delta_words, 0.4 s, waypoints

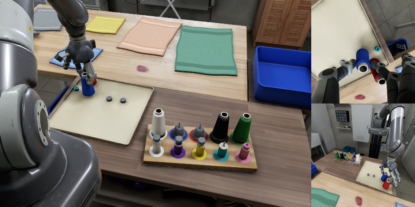R -289 701 916, -2 100 2, -66 -3 75, 33, tips 0 -30 176, 30 112 168, 0 27 178, -30 115 165. Base. Camera 1620, 0 68 73, 100 0 0

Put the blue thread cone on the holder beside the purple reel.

R right 30 up 51 near 20 close 15t500513496i500492505m500480494r500491506 B500500500
